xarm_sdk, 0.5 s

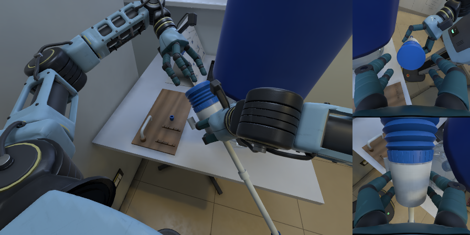R 408 116 979, 48 40 -78, 83 -49 26, 63, tips 19 -41 131, 19 39 131, -19 38 131, -19 -40 131. L 453 233 1059, -28 -78 -56, -91 4 41, 79, tips 19 47 131, 19 -48 131, -19 -48 131, -19 47 131. Base. Head 35 48. Camera 118 47 1311, 55 38 -74, 57 -82 0
right.set_servo_cartesian([408.2, 116.5, 979.4, 161.9, -34.7, 69.8])
right.set_gripper_position(482)
right.move_thumb(19.2, -40.6, 130.9)
right.move_index(18.6, 38.9, 130.6)
right.move_middle(-18.6, 37.8, 130.6)
right.move_ring(-18.6, -39.7, 130.9)
left.set_servo_cartesian([452.6, 233.4, 1058.6, 144.0, -46.0, -64.9])
left.set_gripper_position(600)
left.move_thumb(18.6, 47.5, 131.3)
left.move_index(18.6, -47.6, 130.9)
left.move_middle(-18.6, -47.5, 131.0)
left.move_ring(-18.6, 47.4, 131.1)
base.move(0.0, 0.0, 0.0)
head.move(35.0, 47.9)

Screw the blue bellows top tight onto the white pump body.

right.set_servo_cartesian([408.0, 116.4, 979.8, 161.9, -34.7, 69.8])
right.set_gripper_position(368)
right.move_thumb(19.1, -4.5, 122.0)
right.move_index(17.6, -13.0, 107.7)
right.move_middle(-19.6, -13.8, 106.2)
right.move_ring(-19.6, 13.5, 107.9)
left.set_servo_cartesian([465.4, 278.2, 1052.9, 143.2, -35.0, -59.2])
left.set_gripper_position(419)
left.move_thumb(18.6, 35.3, 131.4)
left.move_index(18.6, -34.5, 131.0)
left.move_middle(-18.6, -34.5, 131.0)
left.move_ring(-18.6, 34.4, 131.1)
